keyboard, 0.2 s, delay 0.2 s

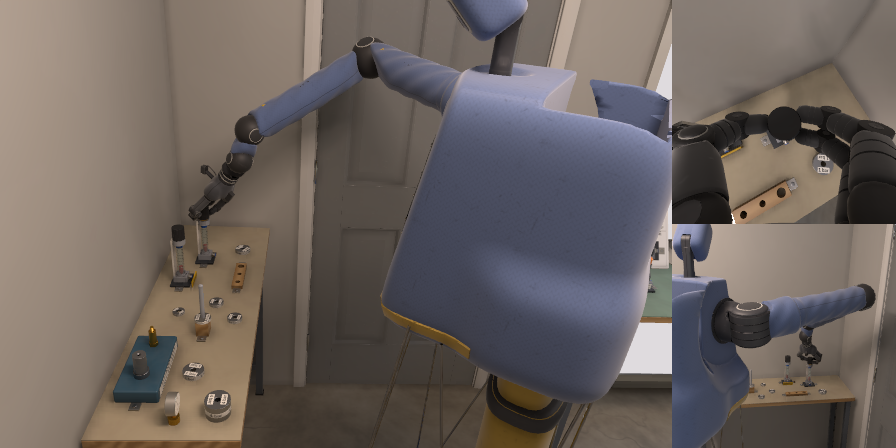R -392 740 1524, -53 81 26, 45 0 90, 29, tips 0 -28 159, 15 23 160, -15 24 160. Base. Camera 913, 3 44 90, 100 -6 0

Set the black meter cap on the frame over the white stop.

> z14 thumb 0 -3 0 index 0 6 0 middle 0 4 0
